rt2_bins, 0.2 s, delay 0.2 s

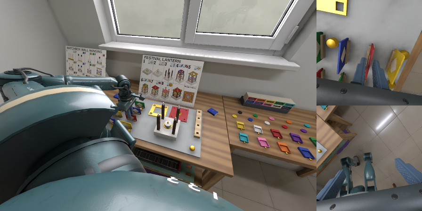R 361 -208 382, 0 0 -100, 0 -100 0, 110. L 264 509 56, 0 0 -100, -86 -50 0, 16. Base. Head 48 42. Camera 85 63 533, 49 56 -67, 75 -66 0

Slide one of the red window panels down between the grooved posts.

0 128 128 128 128 128 128 0 128 128 127 128 128 128 255 128 128 128 128 128
